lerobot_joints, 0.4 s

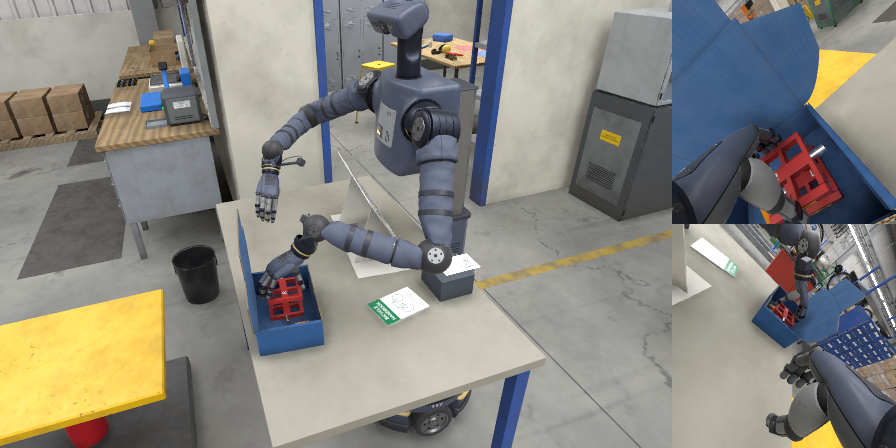R joints 52 49 -71 107 75 -45 -30, 493 -105 954, 18 5 -98, 21 97 9, 52, tips 15 13 124, 21 80 126, 4 80 125, -12 81 121, -28 83 109. L joints 13 34 -24 109 21 -69 27, 524 234 899, 2 0 -100, -100 9 -2, 92, tips 15 8 124, 21 -98 125, 4 -99 125, -13 -99 121, -28 -93 108. Torso joints 799. Base. Camera 634 1272 1720, -22 -83 -51, -96 28 -5
{"right_j1.pos": 52.1, "right_j2.pos": 49.1, "right_j3.pos": -70.8, "right_j4.pos": 107.4, "right_j5.pos": 75.0, "right_j6.pos": -45.1, "right_j7.pos": -30.4, "right_grip.pos": 54, "right_thumb_x.pos": 15.2, "right_thumb_y.pos": 13.4, "right_thumb_z.pos": 124.3, "right_index_x.pos": 20.6, "right_index_y.pos": 80.4, "right_index_z.pos": 125.5, "right_middle_x.pos": 4.3, "right_middle_y.pos": 80.4, "right_middle_z.pos": 125.1, "right_ring_x.pos": -12.4, "right_ring_y.pos": 81.0, "right_ring_z.pos": 121.4, "right_little_x.pos": -27.6, "right_little_y.pos": 82.7, "right_little_z.pos": 109.1, "left_j1.pos": 12.8, "left_j2.pos": 34.4, "left_j3.pos": -24.0, "left_j4.pos": 108.8, "left_j5.pos": 20.9, "left_j6.pos": -69.3, "left_j7.pos": 27.1, "left_grip.pos": 96, "left_thumb_x.pos": 14.6, "left_thumb_y.pos": 8.3, "left_thumb_z.pos": 124.1, "left_index_x.pos": 21.4, "left_index_y.pos": -98.4, "left_index_z.pos": 124.9, "left_middle_x.pos": 4.0, "left_middle_y.pos": -98.6, "left_middle_z.pos": 125.3, "left_ring_x.pos": -12.6, "left_ring_y.pos": -98.6, "left_ring_z.pos": 121.3, "left_little_x.pos": -27.8, "left_little_y.pos": -93.3, "left_little_z.pos": 107.8, "t1.pos": 799.2, "forward.pos": 0.0, "left.pos": 0.0, "turn_left.pos": 0.0}

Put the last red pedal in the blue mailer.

{"right_j1.pos": 52.1, "right_j2.pos": 49.1, "right_j3.pos": -70.8, "right_j4.pos": 107.4, "right_j5.pos": 74.9, "right_j6.pos": -45.1, "right_j7.pos": -30.4, "right_grip.pos": 54, "right_thumb_x.pos": 15.3, "right_thumb_y.pos": 13.2, "right_thumb_z.pos": 124.3, "right_index_x.pos": 20.5, "right_index_y.pos": 81.0, "right_index_z.pos": 125.2, "right_middle_x.pos": 4.3, "right_middle_y.pos": 80.3, "right_middle_z.pos": 125.1, "right_ring_x.pos": -12.9, "right_ring_y.pos": 81.3, "right_ring_z.pos": 121.9, "right_little_x.pos": -27.6, "right_little_y.pos": 82.6, "right_little_z.pos": 109.3, "left_j1.pos": 10.5, "left_j2.pos": 32.9, "left_j3.pos": -25.0, "left_j4.pos": 104.0, "left_j5.pos": 18.3, "left_j6.pos": -63.1, "left_j7.pos": 26.6, "left_grip.pos": 80, "left_thumb_x.pos": 14.4, "left_thumb_y.pos": -23.6, "left_thumb_z.pos": 127.1, "left_index_x.pos": 21.0, "left_index_y.pos": -81.2, "left_index_z.pos": 126.4, "left_middle_x.pos": 3.6, "left_middle_y.pos": -87.7, "left_middle_z.pos": 125.5, "left_ring_x.pos": -12.8, "left_ring_y.pos": -94.3, "left_ring_z.pos": 121.3, "left_little_x.pos": -27.8, "left_little_y.pos": -93.3, "left_little_z.pos": 108.0, "t1.pos": 799.4, "forward.pos": 0.0, "left.pos": 0.0, "turn_left.pos": 0.0}
